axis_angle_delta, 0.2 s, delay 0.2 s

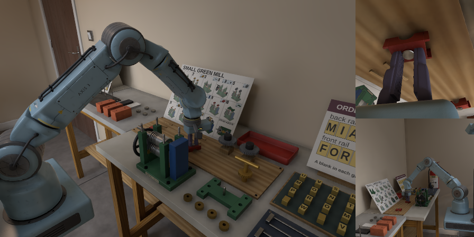R 597 -146 888, 0 0 -100, -93 36 0, 15. Base. Camera 0 -670 1369, 64 64 -42, 71 -71 -1

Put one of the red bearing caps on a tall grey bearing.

position: -0.7 0.2 5.5; rotation: 0.11 0.27 0.96 1.5; gripper: 0.0
base: 0.0 0.0 0.0
